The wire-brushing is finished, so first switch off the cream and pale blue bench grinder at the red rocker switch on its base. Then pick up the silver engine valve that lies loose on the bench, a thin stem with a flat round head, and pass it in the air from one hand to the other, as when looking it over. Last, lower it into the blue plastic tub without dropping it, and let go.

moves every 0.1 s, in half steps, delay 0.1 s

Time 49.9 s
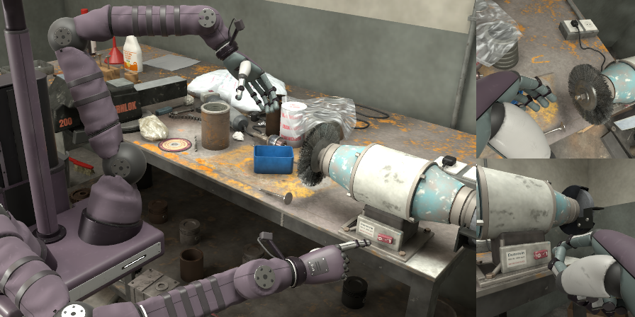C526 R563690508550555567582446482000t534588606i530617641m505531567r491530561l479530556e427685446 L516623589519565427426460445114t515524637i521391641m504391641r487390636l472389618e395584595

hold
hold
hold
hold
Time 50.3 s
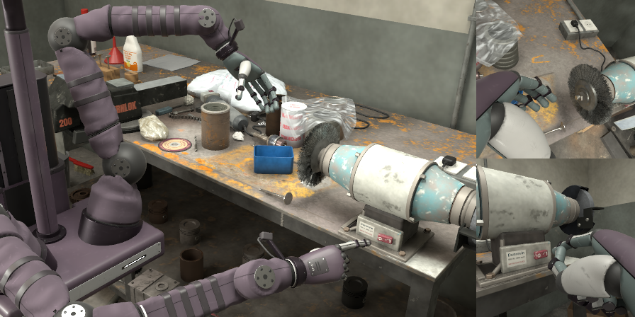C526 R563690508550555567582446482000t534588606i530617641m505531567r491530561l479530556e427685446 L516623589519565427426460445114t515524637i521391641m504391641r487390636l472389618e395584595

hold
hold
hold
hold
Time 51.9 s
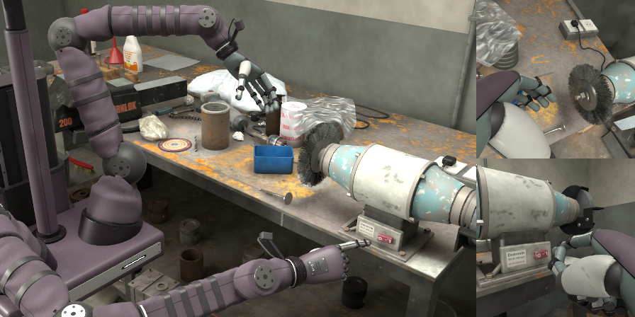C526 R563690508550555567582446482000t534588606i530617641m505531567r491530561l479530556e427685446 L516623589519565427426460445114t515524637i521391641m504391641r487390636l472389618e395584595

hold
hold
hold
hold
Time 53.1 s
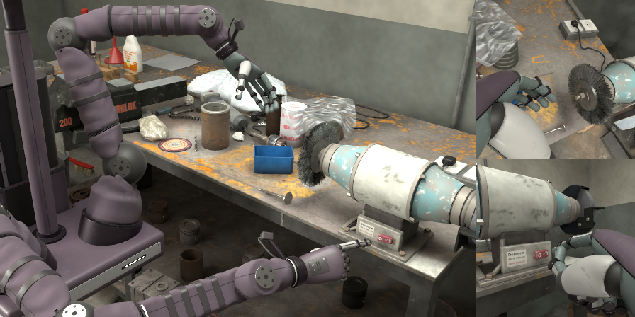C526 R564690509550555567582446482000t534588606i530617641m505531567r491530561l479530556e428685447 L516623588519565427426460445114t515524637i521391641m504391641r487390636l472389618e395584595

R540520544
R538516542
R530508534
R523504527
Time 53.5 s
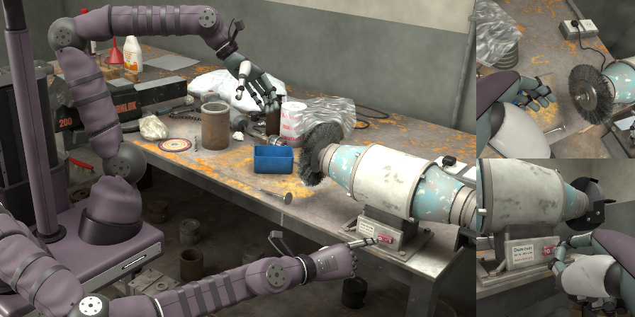C526 R570694516550555567583446483000t534588606i530617641m505531567r491530561l479530556e433686454 L516623589519566427426460445114t515524637i521391641m504391641r487390636l472389618e395584595

R515500520
R508498513
R501498508
R494500501i501503498 L498498500
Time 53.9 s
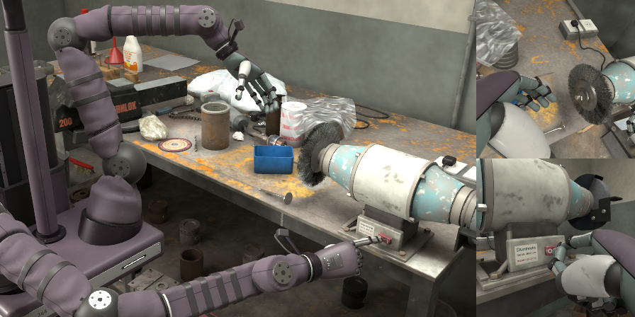C526 R573694518551554567582446482000t534588606i529615641m505531567r491530561l479530556e436687459 L516623588519566427426460445114t515524637i521391641m504391641r487390636l472389618e395584595

R482496487i501504498
R466490467i501504498
R446478444i500501500
R436472430
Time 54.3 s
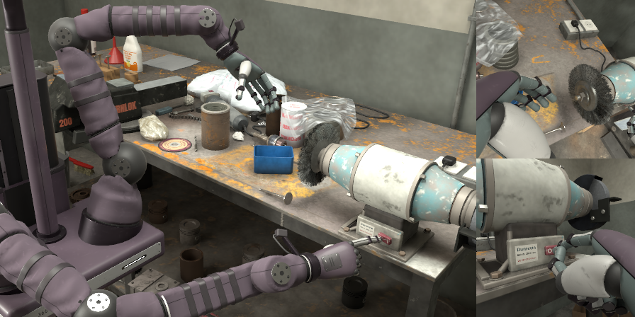C526 R572694517550554567582446482000t534588606i530618640m505531567r491530561l479530556e435688457 L516623589519565427426460445114t515524637i521391641m504391641r487390636l472389618e395583595

R441472437 L496498499
R453478451i500499500 L496498501
R471486472
hold
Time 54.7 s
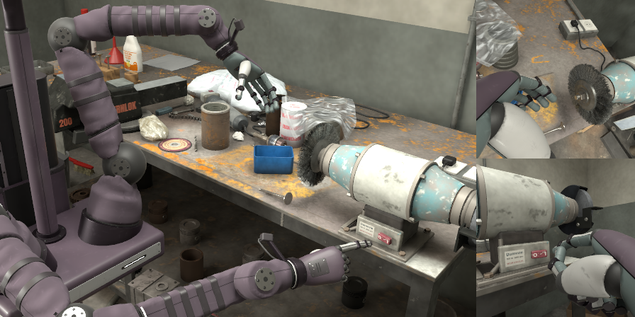C526 R563690507551555567582446482000t534588606i529618640m505531567r491530561l479530556e426686445 L516622588519565427426460445114t515524637i521391641m504391641r487390636l472389618e395584595

hold
hold
hold
hold
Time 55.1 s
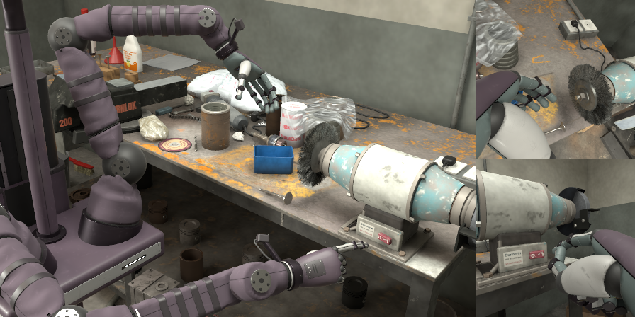C526 R561690506550555567582446482000t534588606i529617640m505531567r491530561l479530556e425685443 L516622589519565427426460445114t515524637i521391641m504391641r487390636l472389618e395584595

hold
hold
hold
hold
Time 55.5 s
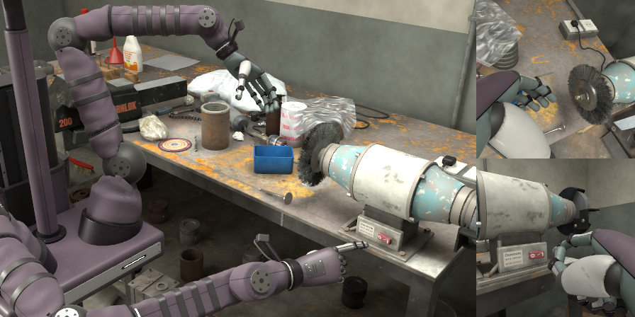C526 R561690506550555567582446482000t534588606i529617640m505531567r491530561l479530556e425685443 L516622588519565427426460445114t515524637i521391641m504391641r487390636l472389618e395584595

hold
hold
hold
hold
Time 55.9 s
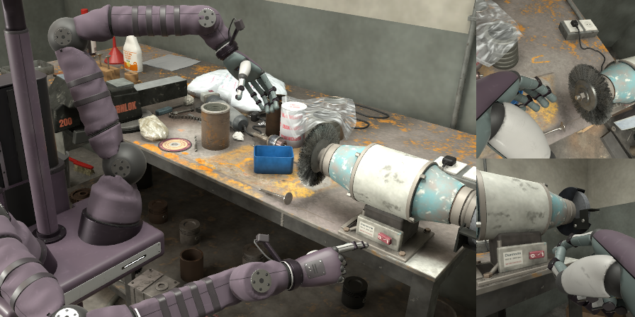C526 R561690506550555567582446482000t534588606i529617640m505531567r491530561l479530556e425685443 L516622588519565427426460445114t515524637i521391641m504391641r487390636l472389618e395584595

hold
hold
hold
hold
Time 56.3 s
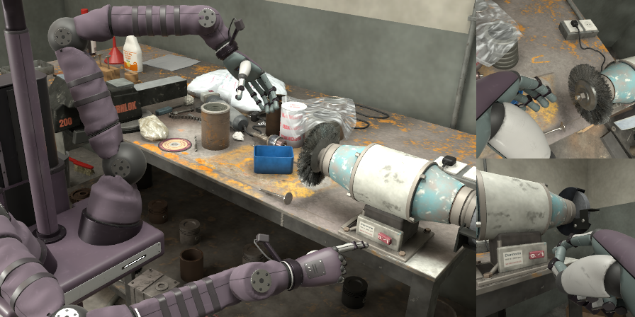C526 R561690506550555567582446482000t534588606i529617640m505531567r491530561l479530556e425685443 L516622589519565427426460445114t515524637i521391641m504391641r487390636l472389618e395584595

hold
hold
hold
hold
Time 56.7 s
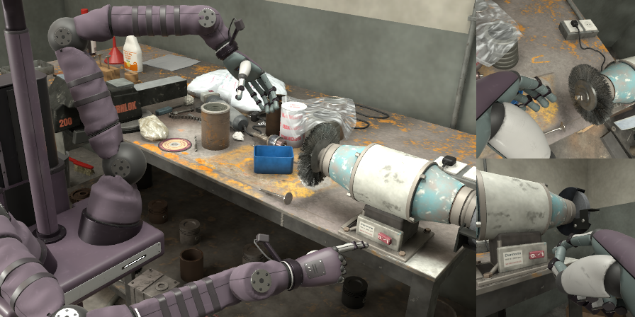C526 R561690506550555567582446482000t534588606i529617640m505531567r491530561l479530556e425685443 L516622589519565427426460445114t515524637i521391641m504391641r487390636l472389618e395584595

hold
hold
hold
hold
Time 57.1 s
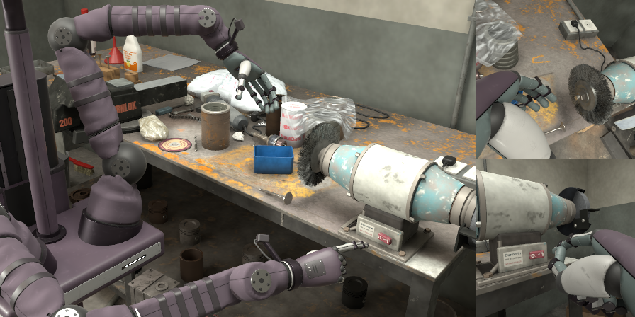C526 R561690506550555567582446482000t534588606i529617640m505531567r491530561l479530556e425685443 L516622589519565427426460445114t515524637i521391641m504391641r487390636l472389618e395584595

hold
hold
hold
hold
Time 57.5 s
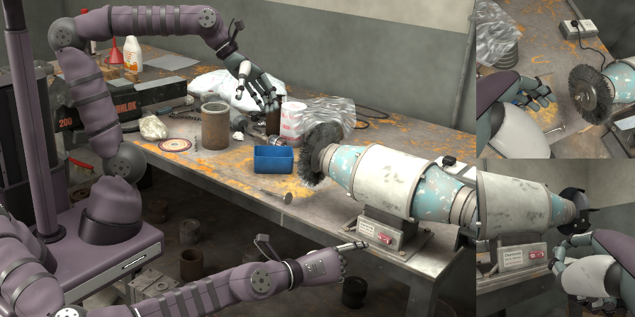C526 R561690506550555567582446482000t534588606i529617640m505531567r491530561l479530556e425685443 L516622589519565427426460445114t515524637i521391641m504391641r487390636l472389618e395584595

hold
hold
hold
hold
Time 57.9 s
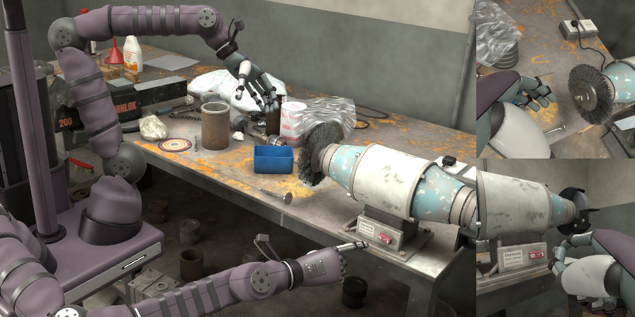C526 R561690506550555567582446482000t534588606i529617640m505531567r491530561l479530556e425685443 L516622589519565427426460445114t515524637i521391641m504391641r487390636l472389618e395584595

hold
hold
hold
hold
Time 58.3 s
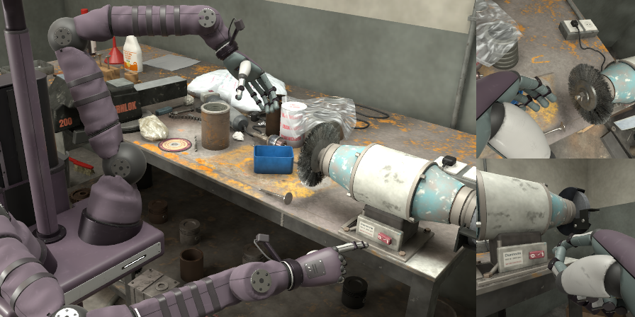C526 R561690506550555567582446482000t534588606i529617640m505531567r491530561l479530556e425685443 L516622589519565427426460445114t515524637i521391641m504391641r487390636l472389618e395584595

hold
hold
hold
hold
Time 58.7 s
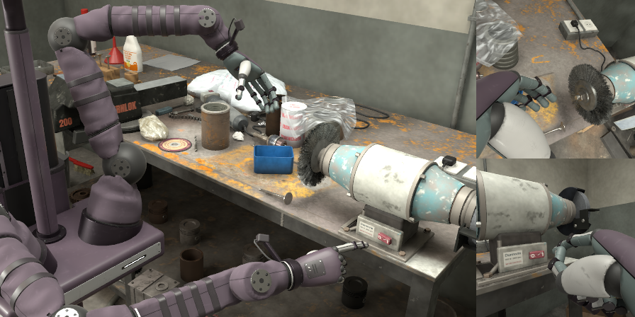C526 R561690506550555567582446482000t534588606i529617640m505531567r491530561l479530556e425685443 L516622589519565427426460445114t515524637i521391641m504391641r487390636l472389618e395584595

hold
hold
hold
hold
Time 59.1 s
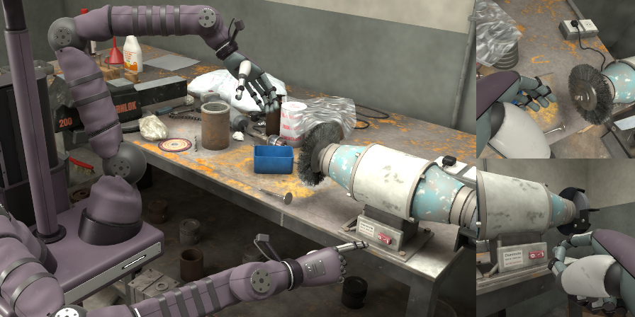C526 R561690506550555567582446482000t534588606i529617640m505531567r491530561l479530556e425685443 L516622589519565427426460445114t515524637i521391641m504391641r487390636l472389618e395584595

hold
hold
hold
hold
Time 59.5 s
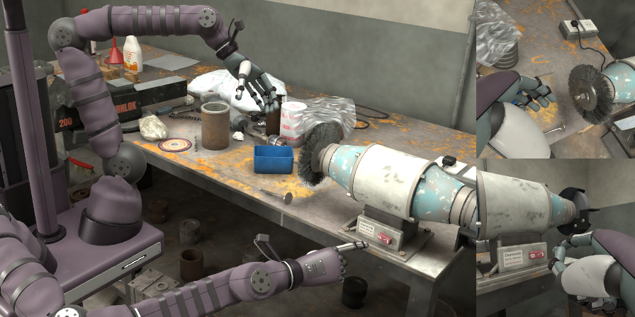C526 R561690506550555567582446482000t534588606i529617640m505531567r491530561l479530556e425685443 L516622589519565427426460445114t515524637i521391641m504391641r487390636l472389618e395584595

hold
hold
hold
hold
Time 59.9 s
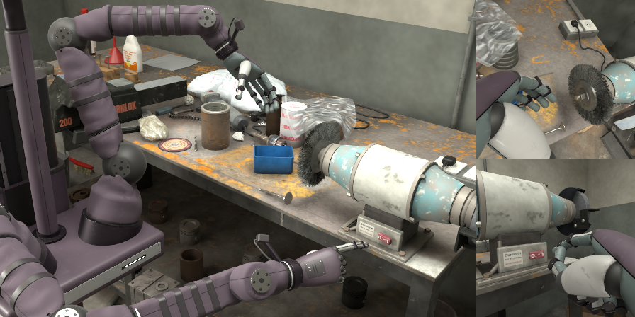C526 R561690506550555567582446482000t534588606i529617640m505531567r491530561l479530556e425685443 L516622589519565427426460445114t515524637i521391641m504391641r487390636l472389618e395584595

hold
hold
hold
hold
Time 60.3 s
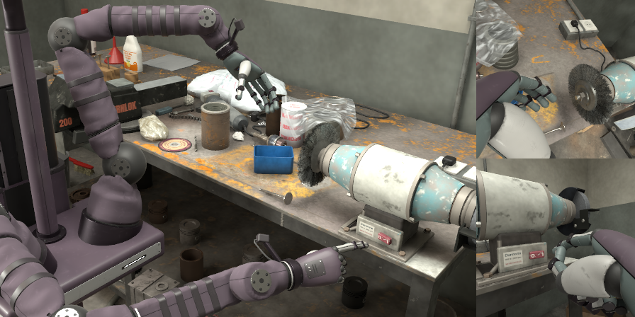C526 R561690506550555567582446482000t534588606i529617640m505531567r491530561l479530556e425685443 L516622589519565427426460445114t515524637i521391641m504391641r487390636l472389618e395584595

hold
hold
hold
hold
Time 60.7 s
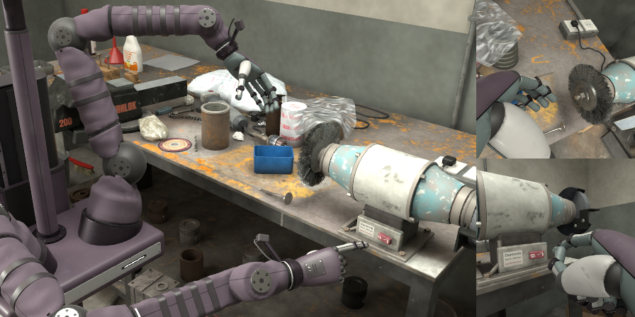C526 R561690506550555567582446482000t534588606i529617640m505531567r491530561l479530556e425685443 L516622589519565427426460445114t515524637i521391641m504391641r487390636l472389618e395584595

hold
hold
hold
hold
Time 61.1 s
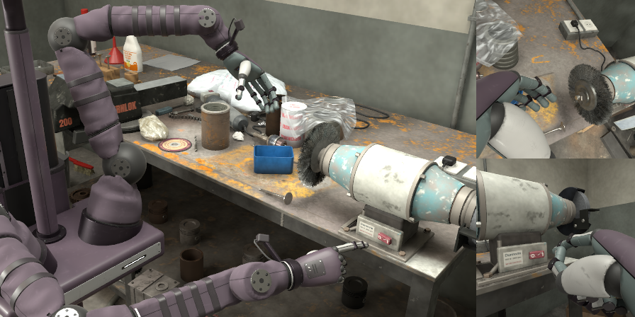C526 R561690506550555567582446482000t534588606i529617640m505531567r491530561l479530556e425685443 L516622589519565427426460445114t515524637i521391641m504391641r487390636l472389618e395584595

hold
hold
hold
hold
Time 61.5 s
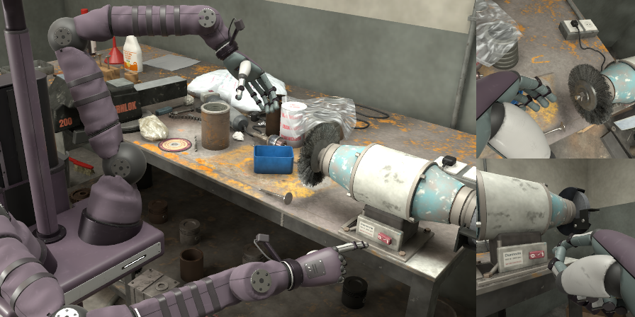C526 R561690506550555567582446482000t534588606i529617640m505531567r491530561l479530556e425685443 L516622589519565427426460445114t515524637i521391641m504391641r487390636l472389618e395584595

hold
hold
hold
hold
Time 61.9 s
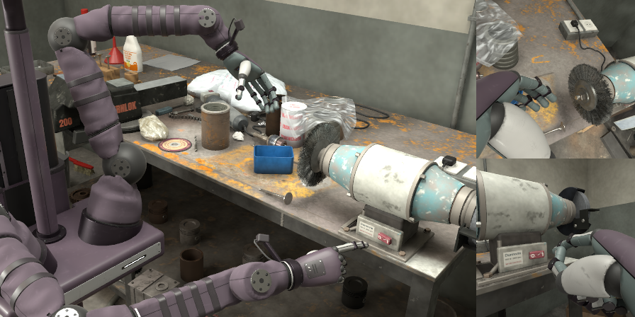C526 R561690506550555567582446482000t534588606i529617640m505531567r491530561l479530556e425685443 L516622589519565427426460445114t515524637i521391641m504391641r487390636l472389618e395584595

hold
hold
hold
hold
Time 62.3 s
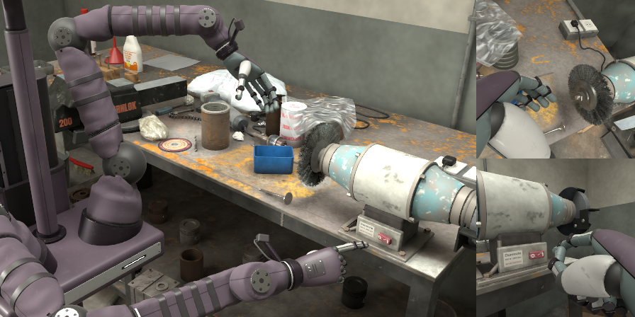C526 R561690506550555567582446482000t534588606i529617640m505531567r491530561l479530556e425685443 L516622589519565427426460445114t515524637i521391641m504391641r487390636l472389618e395584595

hold
hold
hold
hold
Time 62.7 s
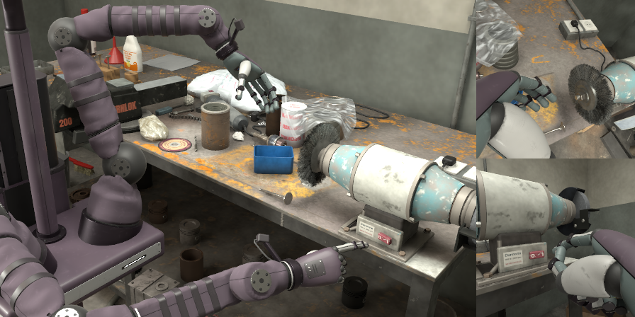C526 R561690506550555567582446482000t534588606i529617640m505531567r491530561l479530556e425685443 L516622589519565427426460445114t515524637i521391641m504391641r487390636l472389618e395584595

hold
hold
hold
hold
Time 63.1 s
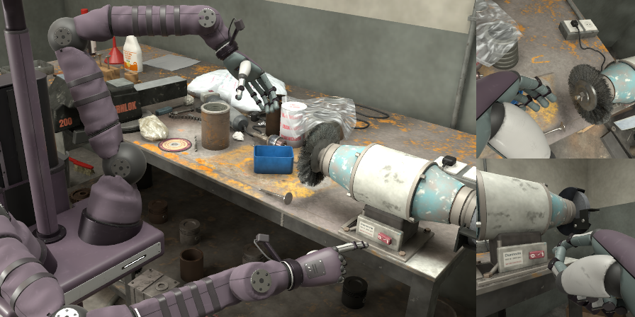C526 R561690506550555567582446482000t534588606i529617640m505531567r491530561l479530556e425685443 L516622589519565427426460445114t515524637i521391641m504391641r487390636l472389618e395584595

Rt500492510i498499501m500500501
Rt497465529i493497501m501501504r500500502l500500501
Rt490431537i490494501m501501507r500501505l500500502
Rt485410523i490493500m501503510r500501506l500501504
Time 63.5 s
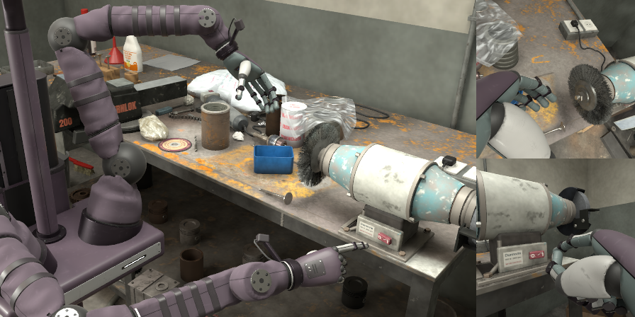C526 R561690506550555567582446482000t534578619i527616641m506532569r491530561l479530556e425685443 L516622589519565427426460445114t515524637i521391641m504391641r487390636l472389618e395584595

Rt484427504i492495499m500503508r500501506l499501505
Rt490456494i496498500m500502505r500502505l499501504
Rt495480494
hold
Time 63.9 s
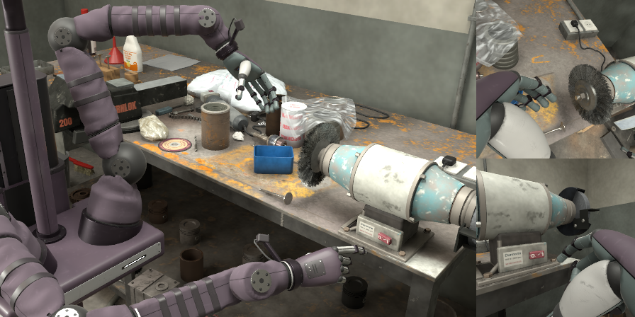C526 R561690506550555567582446482073t517484640i515609640m506535579r491531569l478531562e425685443 L516622589519565427426460445114t515524637i521391641m504391641r487390636l472389618e395584595

hold
hold
Lm500502500
Li498500500m500520499r500512501l500503502
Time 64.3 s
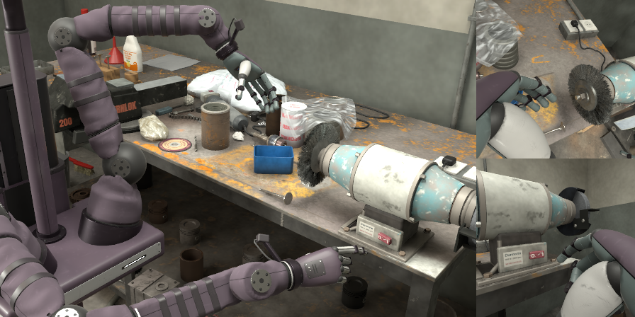C526 R561690506550555567582446482081t515476637i515609641m506535579r491532570l478532562e425685443 L516622589519565427426460445114t515524637i521391641m504391641r487390636l472389618e395584595

Li496500500m500553482r501549491l498528508
Li495500500m502565459r502571464l501567494
Li496500500m503548445r504558438l505575459
Lr502527452l506544439
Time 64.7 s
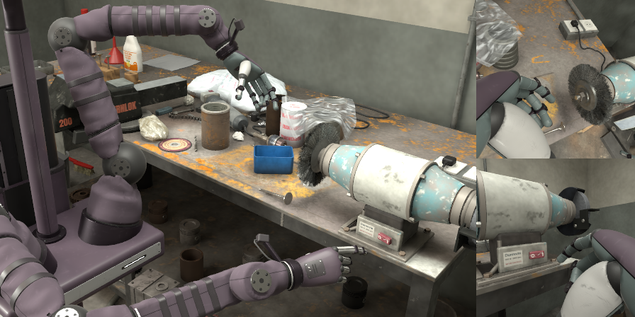C526 R561690506550555567582446482081t515476637i515609641m506535579r491532570l478532562e425685443 L516622588519565427426460445092t515525637i517391641m504445621r489442624l471425626e395584595

Lm501505482r502505473l504511455
Lm500501494r500500491l501497482
Ll501499495
Lr500500498
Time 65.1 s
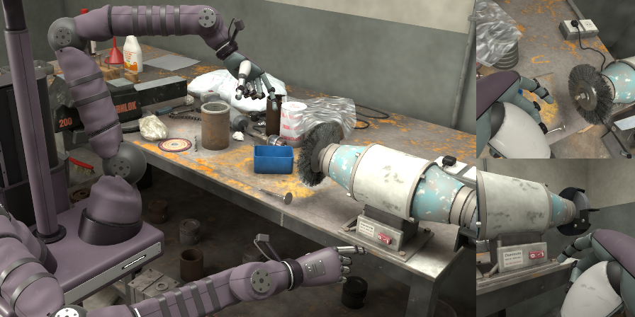C526 R561690506550555567582446482081t515476637i515609641m506535579r491532570l478532562e425685443 L516622589519566427426460445082t515525637i515391641m507465582r491468574l477469566e395584595

hold
Rt500506502i500497500 Lt500497501i500504500
R492494503498500500500t500518502i500488499 Lt500489502i500512500
R483492509494498499500i500489500 L496500503500498500500i500512500
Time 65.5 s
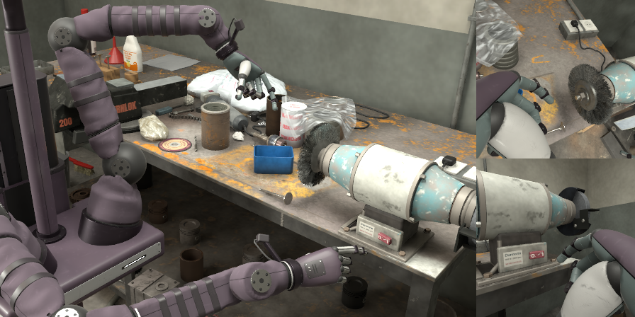C526 R561690506550555567582446482080t515477638i515608641m506535579r491532570l478532562e425685443 L516622589519565427426460445080t515524638i515392641m507465580r491468570l478469563e395584595

R469484519486494498500t500513500i500489500 L497500509500496498500t500485501i500512500
R453478532477492498500t500511500i500488500 L498502512500494498500t500487500i500512500
R437468545469488499500t500512500i500489500 L499502518499492496500t500488500i500512500
R422464556463486498500t500511500i500488500 L500504522499488496500t500488500i500512500
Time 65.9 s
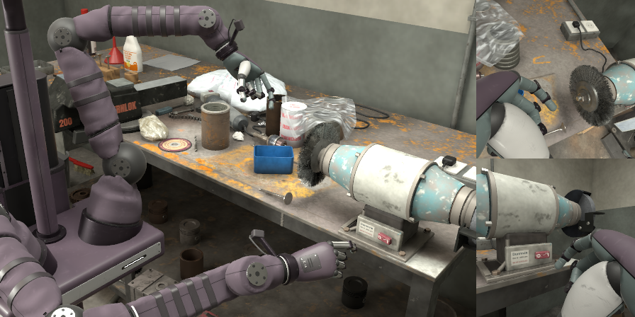C526 R558688508549559565582445488052t515497640i515592641m506535580r491532570l478532562e423683441 L516623589521565427427461444054t515506640i515408641m507465580r491468570l478469563e395584595

R413460561459484499500t500510500i500488500 L499506529497486496500t500488500i500512500
R410460566457484499500t500507500i500488500 L500510535497484494500t500489500i500512500
R408460566455482499500t500505500i500488500 L502510538497482494500t500493500i500512500
R408460568455482499500t500503500i500488500e486370488 L503512542499480494500t500496500i500512500
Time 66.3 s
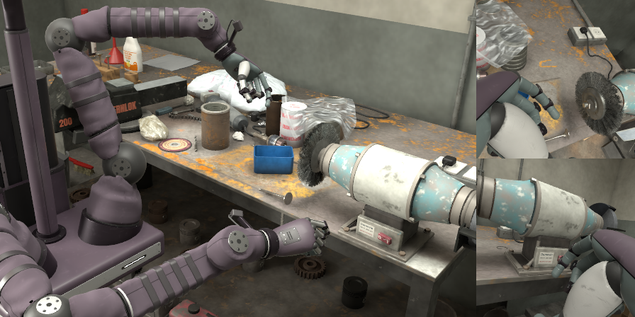C526 R545683517545571554582443506030t515510640i515577641m506535580r491532570l478532562e420671436 L517624594527564428430462440032t515492640i515424641m507465580r491468570l478469563e394584594

R408460566455482497500t500503500i500488500e485366496 L503512544499478492500t500496500i500512500
R408462566455482499500t500505500i500494500e485364507 L502512546497476492500t500495500i500505500
R410462566457482499500t500506500i500495500e485362519 L502512546497476492500t500493500i500504500
R414464569457484499500t500509500e487362531 L502512546497476492500t500491500
